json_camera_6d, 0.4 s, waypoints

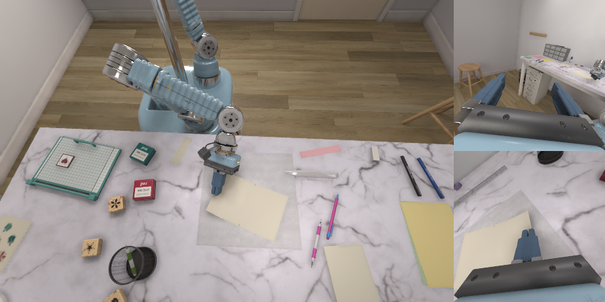R -31 119 640, -19 94 29, -88 -29 37, 1. L 162 -731 847, 62 72 -30, -78 58 -23, 94. Camera 651, -4 -44 -90
{"right": {"position": [-0.031, 0.119, 0.640], "rotation": [-0.435, 0.182, -0.882, -0.881, -0.289, 0.374], "gripper": 0.001}, "left": {"position": [0.162, -0.731, 0.847], "rotation": [-0.009, -0.376, -0.926, -0.781, 0.581, -0.228], "gripper": 0.094}}

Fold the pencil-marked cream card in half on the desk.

{"right": {"position": [-0.022, 0.095, 0.576], "rotation": [-0.490, 0.161, -0.857, -0.859, -0.255, 0.443], "gripper": 0.000}, "left": {"position": [0.162, -0.731, 0.847], "rotation": [-0.010, -0.376, -0.926, -0.781, 0.581, -0.228], "gripper": 0.094}}
